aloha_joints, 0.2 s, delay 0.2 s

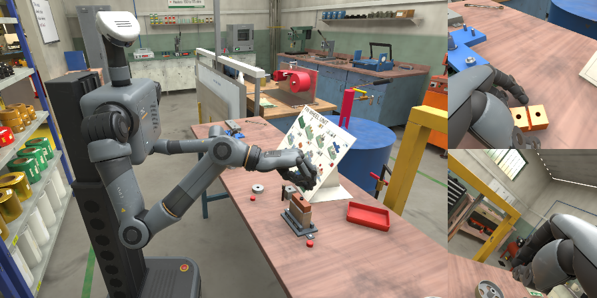R joints 10 21 2 126 -4 -63 24, 608 -339 1118, 63 -14 -77, 75 -16 64, 0, tips 16 41 123, 24 52 125, 6 50 124, -13 41 61. L joints -18 13 -9 117 -22 -65 108, 491 343 834, 58 -22 -78, -21 -97 12, 31, tips 17 -14 123, 26 -79 125, 6 -44 75, -13 -40 67. Torso joints 675. Base. Camera 426 -885 1485, -4 90 -44, 100 3 -3
[-0.315, 0.236, -0.163, 2.043, -0.391, -1.136, 1.882, 0.32, 0.017, -0.014, 0.123, 0.026, -0.079, 0.125, 0.006, -0.044, 0.075, -0.013, -0.040, 0.067, 0.183, 0.369, 0.037, 2.201, -0.068, -1.104, 0.413, 0.00, 0.016, 0.041, 0.123, 0.024, 0.052, 0.125, 0.006, 0.050, 0.124, -0.013, 0.041, 0.061, 0.675, 0.000, 0.000, 0.000]

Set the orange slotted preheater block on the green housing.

[-0.315, 0.235, -0.162, 2.043, -0.391, -1.136, 1.882, 0.09, 0.017, -0.029, 0.123, 0.025, -0.065, 0.125, 0.006, -0.043, 0.075, -0.013, -0.040, 0.067, 0.183, 0.369, 0.037, 2.202, -0.068, -1.104, 0.413, 0.00, 0.017, 0.044, 0.122, 0.024, 0.050, 0.124, 0.006, 0.049, 0.124, -0.013, 0.042, 0.061, 0.675, 0.000, 0.000, 0.000]
